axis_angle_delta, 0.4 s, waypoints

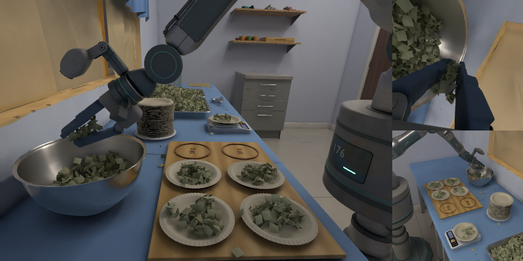R 857 78 171, 80 7 -59, 59 6 80, 13. Base. Camera 617 531 342, -6 -94 -33, -100 5 3

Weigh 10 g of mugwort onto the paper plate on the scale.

position: 0.0 0.1 0.0; gripper: 1.3
base: 0.0 0.0 0.0
